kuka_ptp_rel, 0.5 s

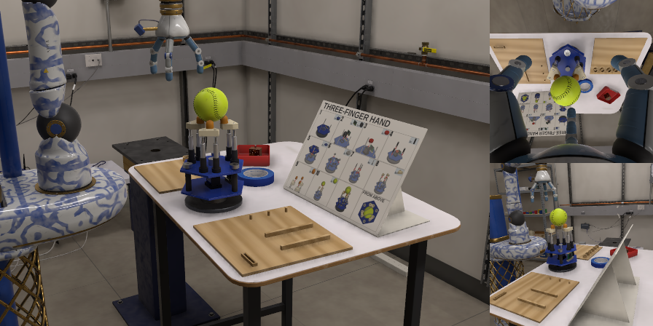R joints 18 -8 6 99 1 90 -71, 365 -59 395, 0 0 -100, 51 86 0, 130, tips 0 -73 147, 63 36 147, -63 36 147. Torso joints 561. Base. Camera -172 -1566 650, 42 85 -31, 89 -45 -1

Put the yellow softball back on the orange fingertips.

PTP_REL {A1 -0.02, A2 -0.53, A3 -0.08, A4 0.27, A5 0.04, A6 0.22, A7 -0.06}
GRIP(130.5)
